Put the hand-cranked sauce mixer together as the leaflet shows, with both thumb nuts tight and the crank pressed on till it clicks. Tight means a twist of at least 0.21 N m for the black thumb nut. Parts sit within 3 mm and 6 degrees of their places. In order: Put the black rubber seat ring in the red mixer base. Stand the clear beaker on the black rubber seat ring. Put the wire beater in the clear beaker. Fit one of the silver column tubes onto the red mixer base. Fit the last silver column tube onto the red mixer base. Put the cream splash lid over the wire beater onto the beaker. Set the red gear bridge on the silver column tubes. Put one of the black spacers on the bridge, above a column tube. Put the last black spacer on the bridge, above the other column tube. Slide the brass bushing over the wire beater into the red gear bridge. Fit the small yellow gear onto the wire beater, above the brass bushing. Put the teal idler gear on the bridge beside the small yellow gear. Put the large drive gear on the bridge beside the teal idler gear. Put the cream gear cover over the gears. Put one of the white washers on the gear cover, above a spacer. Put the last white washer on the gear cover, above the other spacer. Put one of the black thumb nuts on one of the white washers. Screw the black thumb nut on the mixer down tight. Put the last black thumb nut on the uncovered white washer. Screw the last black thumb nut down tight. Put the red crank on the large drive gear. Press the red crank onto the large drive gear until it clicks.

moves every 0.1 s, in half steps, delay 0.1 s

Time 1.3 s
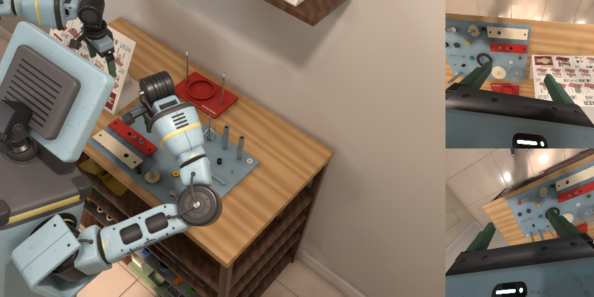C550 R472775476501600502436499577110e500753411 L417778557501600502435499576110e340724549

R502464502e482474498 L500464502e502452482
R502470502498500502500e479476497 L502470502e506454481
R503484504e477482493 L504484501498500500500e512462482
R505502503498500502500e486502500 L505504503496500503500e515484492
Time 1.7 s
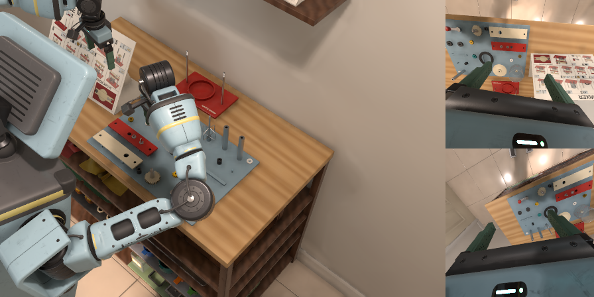C550 R472767476500600501436499577110e496746410 L417770557501600501435499576110e340713544

R505508503498500502500 L505510503
hold
hold
L498490498
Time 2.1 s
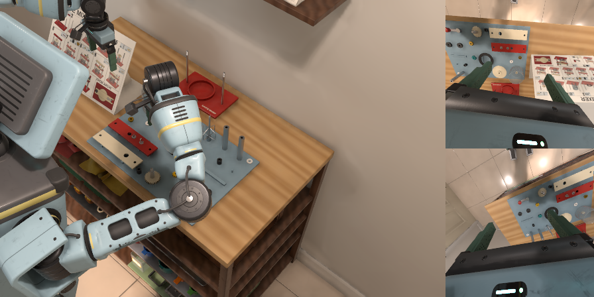C550 R473769477498600500437499577110e494748411 L418772558499600500436500576110e343711544

hold
B500501496
B501503488
B501505477
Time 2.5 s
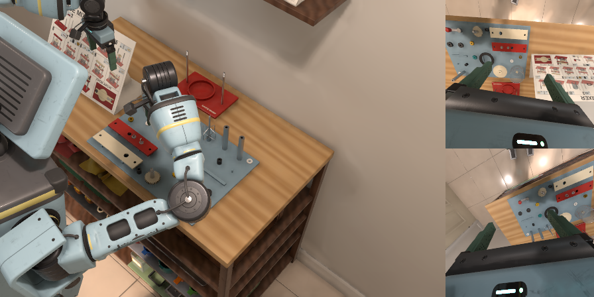C550 R473768476499600500437499578110e494747410 L419772558500600500436500577110e343711544

B502507466
B503510456
B504512448
B504513440
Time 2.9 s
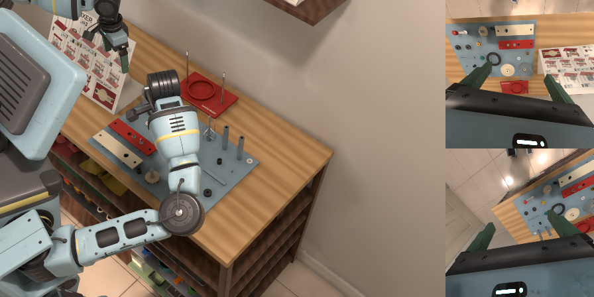C550 R476768468499600500446499584110e490747401 L432772555500600500445500584110e353711549

B504515433
B505516428
B505517425
B505517423
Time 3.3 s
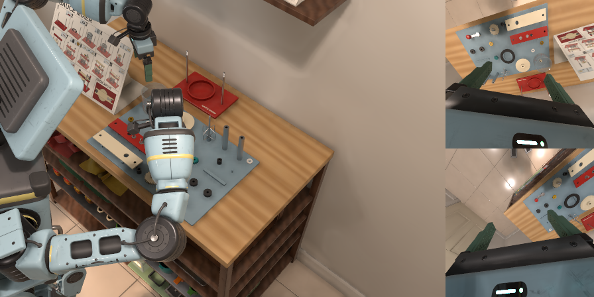C550 R479768450499600501468499595110e476747381 L457772546500600500467500594110e381711559

B506517423
B506517424
B505516426
B505515430
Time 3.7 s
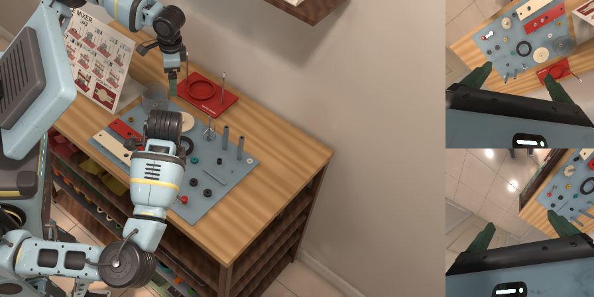C550 R479768433499600501491499600110e459747366 L479772531500600500490500599110e409711561

B504514436
B504513443
B503511451
B502509461
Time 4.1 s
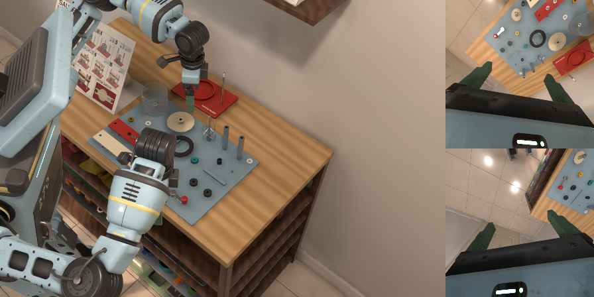C550 R475768421500600501507499600110e447747359 L492772518500600500506500600110e425711560

B502506471
B501504482
B500502492
hold
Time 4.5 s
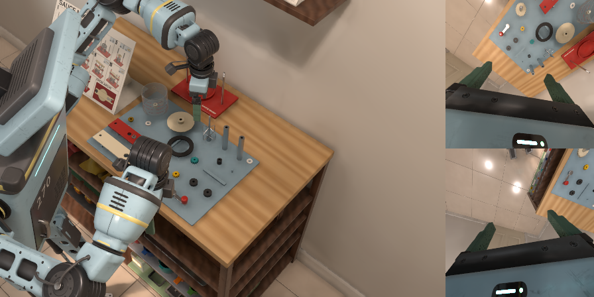C550 R473768415500600501515499599110e439747355 L497772511500600500514500599110e436711557

hold
hold
hold
hold
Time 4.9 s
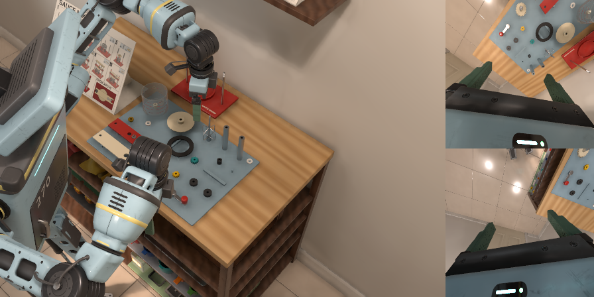C550 R473768415499600501515499599110e438747355 L497772511500600500514500599110e436711557

L500500502
L499498506
L500496512500502498500
L501494520e485496512
L500494528500502498500e480492513
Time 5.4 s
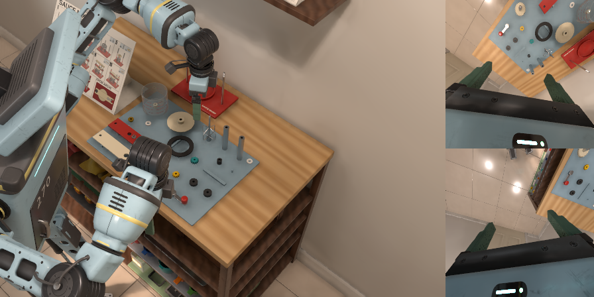C550 R473768415499600501515499599110e438747355 L497771512500600500514500599110e435711558

L496492533499502496500e476494519
L495490539499504496500e477496521
L496488547499504494500e471496526
L495492551497504494500e468498529
